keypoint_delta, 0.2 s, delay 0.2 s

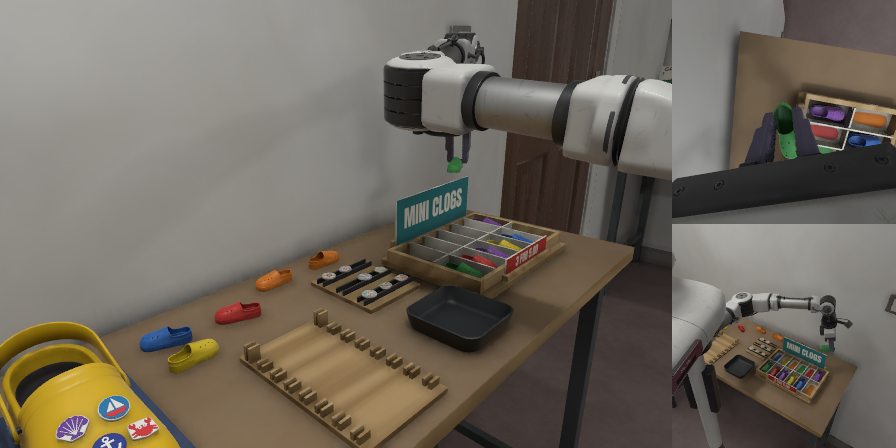R 258 222 1043, 9 97 24, 92 1 -40, 21. Base. Camera 385, -1 33 94, 100 3 0

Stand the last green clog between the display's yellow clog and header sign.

R504497435480501478445501521 B500500500
